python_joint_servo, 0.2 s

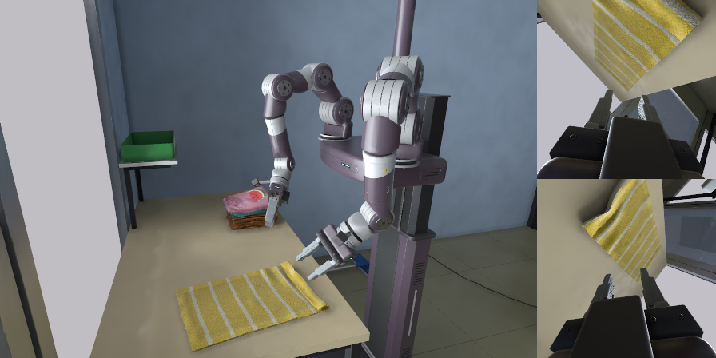R joints -12 39 51 104 -33 -53 -116, 376 -21 166, 41 53 -74, 23 73 65, 48. L joints 45 38 58 102 -52 -56 -150, 361 279 166, 69 -24 -68, -26 79 -55, 48. Torso joints 890. Base. Camera 665 966 639, -26 -92 -30, -96 28 0
right.servo_j([-0.215, 0.684, 0.882, 1.816, -0.568, -0.933, -2.032])
right.gripper.move(0.048)
left.servo_j([0.777, 0.666, 1.008, 1.774, -0.909, -0.985, -2.626])
left.gripper.move(0.048)
torso.move(0.890)
base.move(0.000, 0.000, 0.000)

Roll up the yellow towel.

right.servo_j([-0.165, 0.700, 0.895, 1.787, -0.679, -0.960, -2.138])
left.servo_j([0.858, 0.703, 1.000, 1.727, -1.079, -0.988, -2.702])
